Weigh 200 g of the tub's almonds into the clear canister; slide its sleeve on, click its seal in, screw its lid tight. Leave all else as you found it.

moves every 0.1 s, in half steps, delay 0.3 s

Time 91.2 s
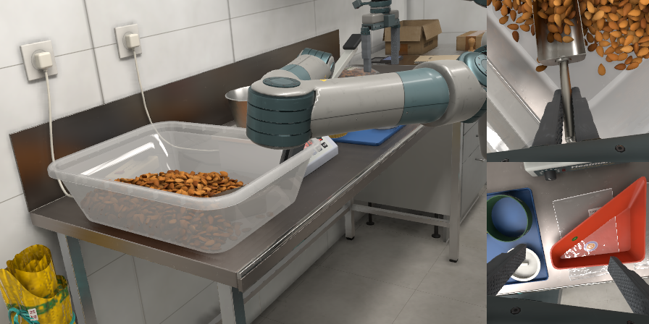C519 R607586702500600500579500561128e691531688 L512615536468594489465499594013e511553463

hold
hold
hold
hold
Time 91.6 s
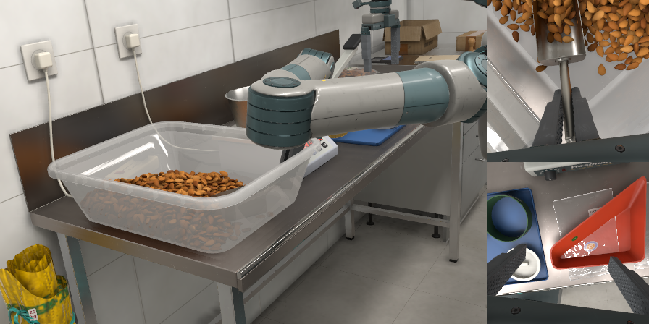C519 R607586702500600500579500561128e691531688 L512615536468594488465500594013e511553463

hold
hold
hold
hold
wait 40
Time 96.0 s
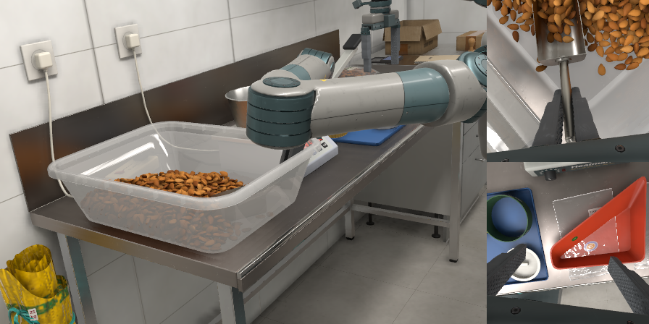C519 R607586702500600500579500561128e691531688 L512615536468594488465500594013e511553463

hold
hold
hold
hold
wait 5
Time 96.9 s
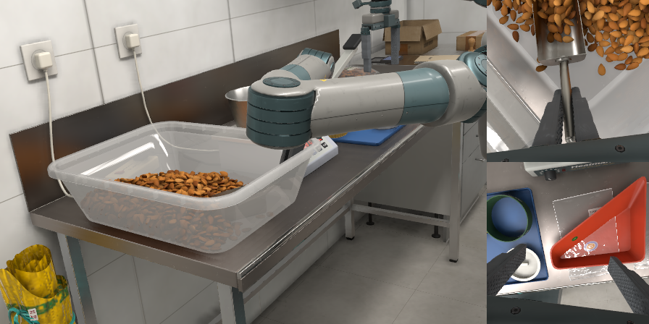C519 R607586702500600500579500561128e691531688 L512615536468594488465500594013e511553463

hold
hold
hold
hold
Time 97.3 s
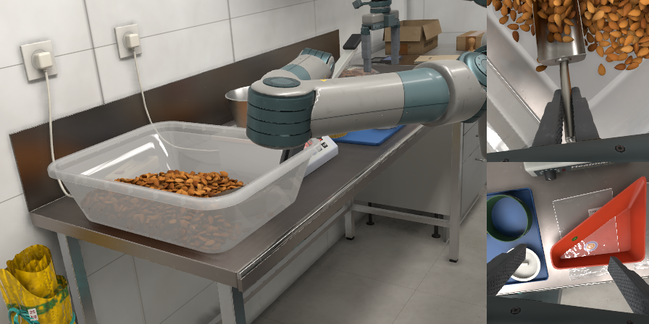C519 R607586702500600500579500561128e691531688 L512615536468594488465500594013e511553463

hold
hold
hold
hold
hold
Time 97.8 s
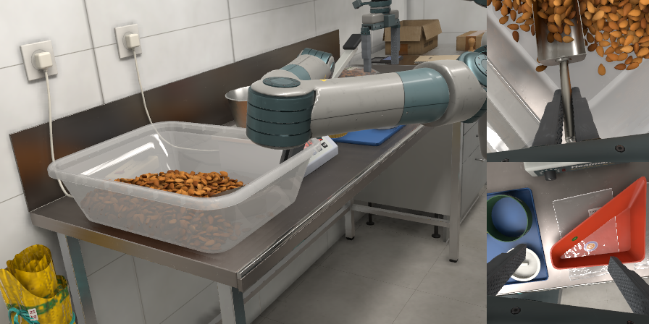C519 R607586702500600500579500561128e691531688 L512615536468594488465500594013e511553463

hold
hold
hold
hold
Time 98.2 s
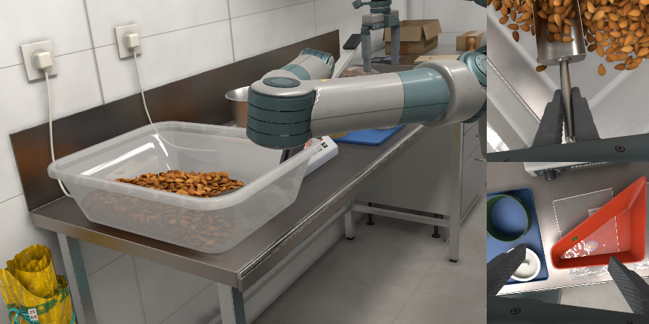C519 R607586702500600500579500561128e691531688 L512615536468594488465500594013e511553463

hold
hold
hold
hold
hold
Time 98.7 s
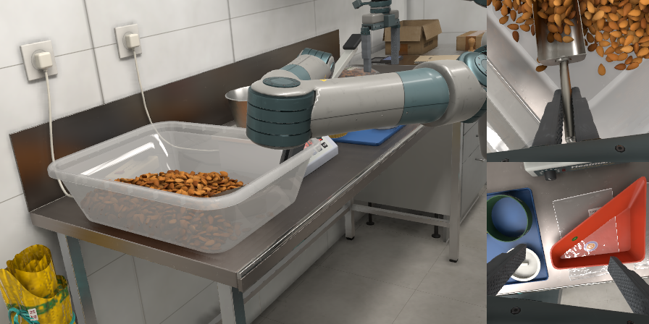C519 R607586702500600500579500561128e691531688 L512615536468594488465500594013e511553463

hold
hold
hold
hold
hold
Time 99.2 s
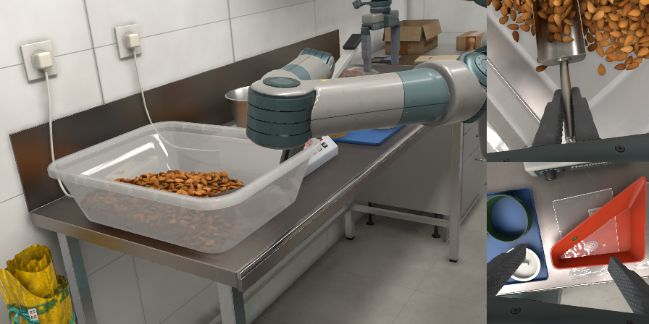C519 R607586702500600500579500561128e691531688 L512615536468594488465500594013e511553463

hold
hold
hold
hold
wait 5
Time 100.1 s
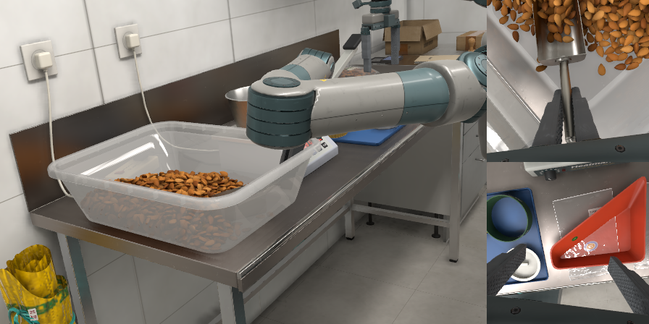C519 R607586702500600500579500561128e691531688 L512615536468594488465500594013e511553463

hold
hold
hold
hold
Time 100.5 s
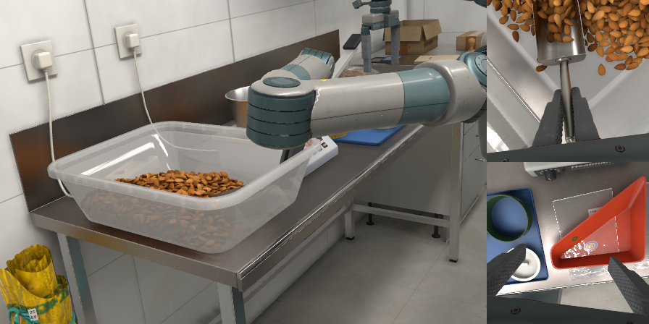C519 R607586702500600500579500561128e691531688 L512615536468594488465500594013e511553463

hold
hold
hold
hold
hold
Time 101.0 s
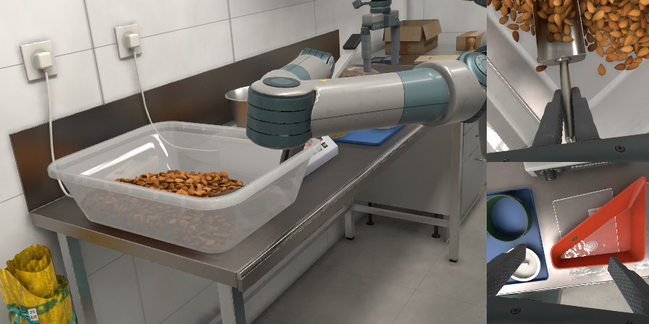C519 R607586702500600500579500561128e691531688 L512615536468594488465500594013e511553463

hold
hold
hold
hold
hold
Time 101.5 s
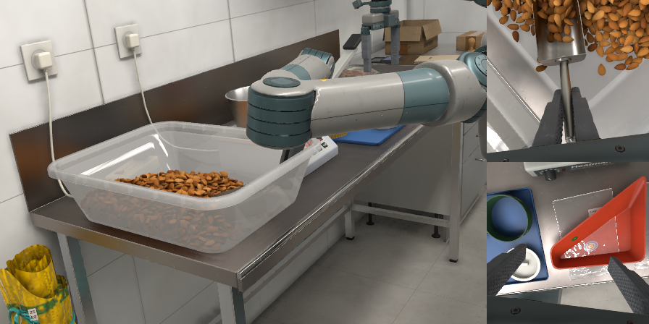C519 R607586702500600500579500561128e691531688 L512615536468594488465500594013e511553463

hold
hold
hold
hold
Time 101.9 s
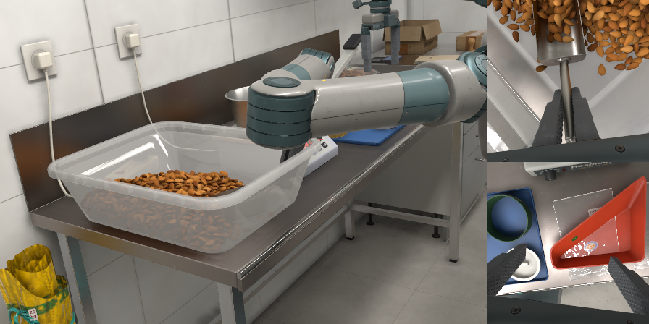C519 R607586702500600500579500561128e691531688 L512615536468594488465500594013e511553463

hold
hold
hold
hold
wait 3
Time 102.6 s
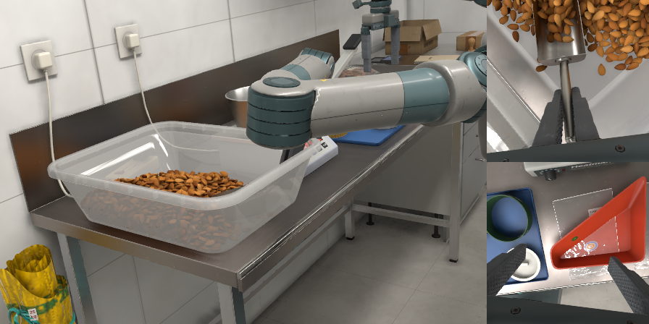C519 R607586702500600500579500561128e691531688 L512615536468594488465500594013e511553463

hold
hold
hold
hold
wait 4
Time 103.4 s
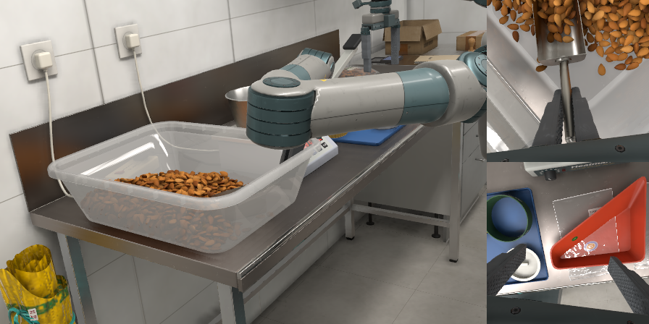C519 R607586702500600500579500561128e691531688 L512615536468594488465500594013e511553463

hold
hold
hold
hold
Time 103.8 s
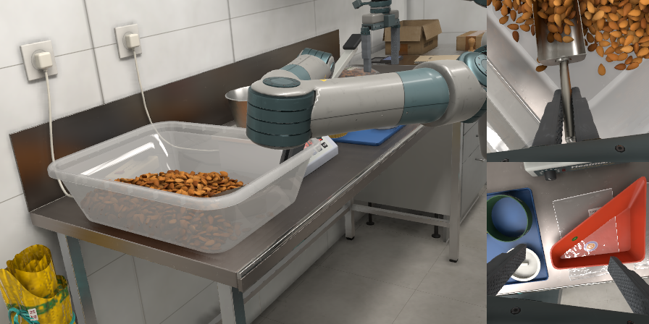C519 R607586702500600500579500561128e691531688 L512615536468594488465500594013e511553463

hold
hold
hold
hold
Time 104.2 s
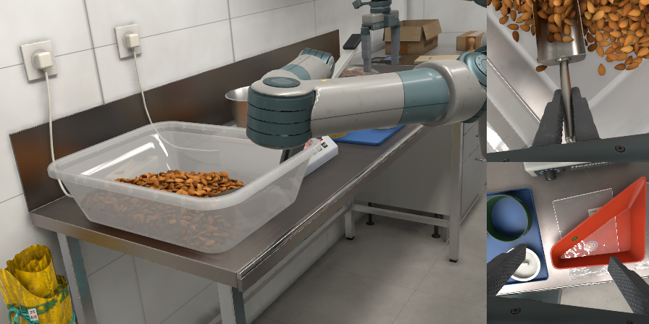C519 R607586702500600500579500561128e691531688 L512615536468594488465500594013e511553463

hold
hold
hold
hold
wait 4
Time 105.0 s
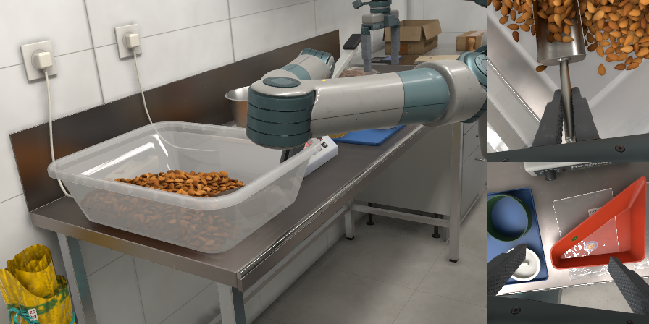C519 R607586702500600500579500561128e691531688 L512615536468594488465500594013e511553463

hold
hold
hold
hold
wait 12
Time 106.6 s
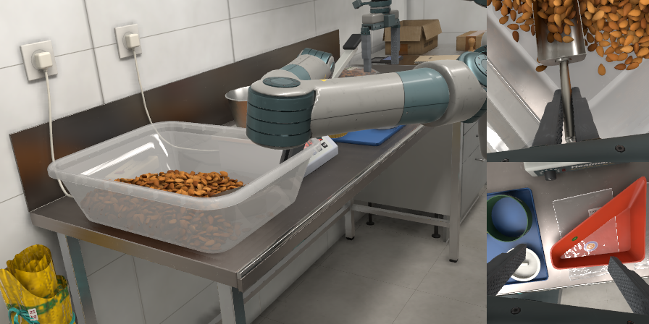C519 R607586702500600500579500561128e691531688 L512615536468594488465500594013e511553463

hold
hold
hold
hold
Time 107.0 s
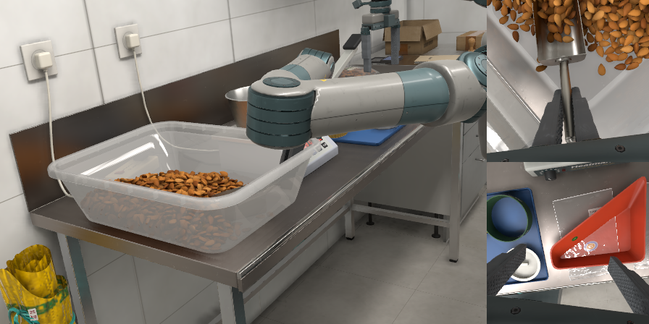C519 R607586702500600500579500561128e691531688 L512615536468594488465500594013e511553463

hold
hold
hold
hold
hold
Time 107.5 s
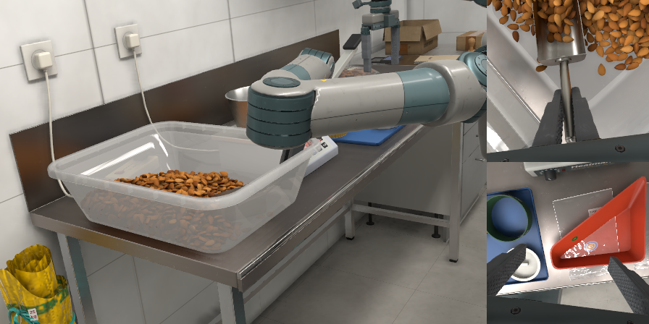C519 R607586702500600500579500561128e691531688 L512615536468594488465500594013e511553463

hold
hold
hold
hold
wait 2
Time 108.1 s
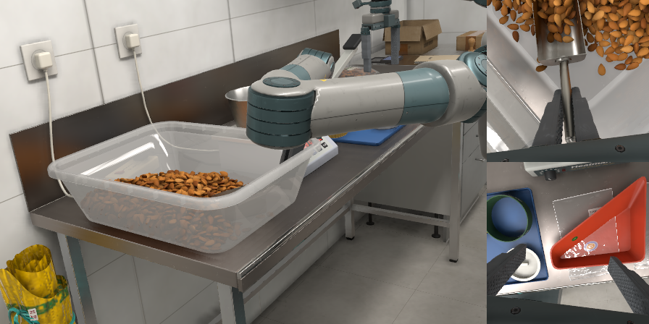C519 R607586702500600500579500561128e691531688 L512615536468594488465500594013e511553463

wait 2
L503498501
R501498502 L501498502 B499500500
R499498506 L499498506 B496500500
R494498509 L497498509 B494500500
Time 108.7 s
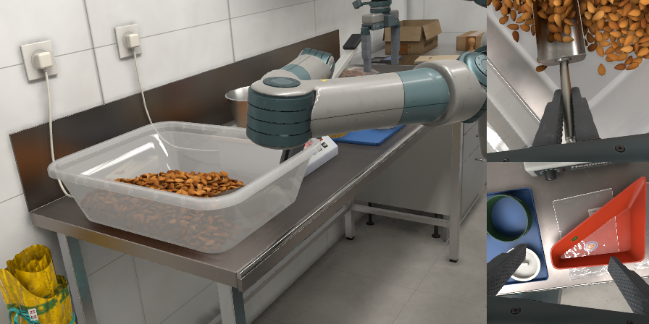C519 R607586702500600500579500561128e691531688 L512615536468594488465500594013e511553463

R492498513 L494498512 B492500500
R488498518 L490498517 B490500500
R484500523 L484498523 B488500500
R481498525 L483498524e490474524 B487500500
